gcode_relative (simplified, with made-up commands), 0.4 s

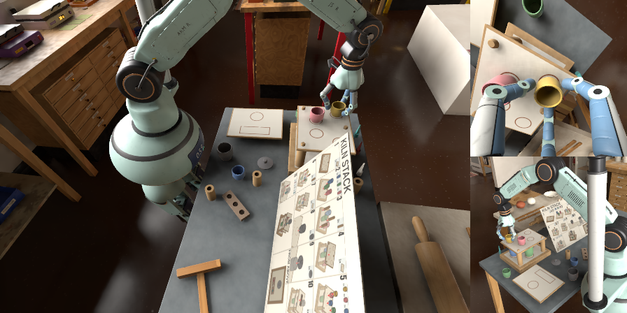R 571 149 163, -1 0 -100, 100 -1 -1, 49, tips 0 -32 147, 28 17 147, -28 16 147. Base. Camera 386 -554 705, -18 62 -76, 98 18 -9

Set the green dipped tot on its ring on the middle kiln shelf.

G91 G1 X-12.1 Y14.3 Z37.0 A0.0 B0.0 C0.0 S61.3
M100 (thumb) 0.0 -4.9 0.0
M100 (index) 4.1 2.4 0.0
M100 (middle) -4.0 2.7 0.0
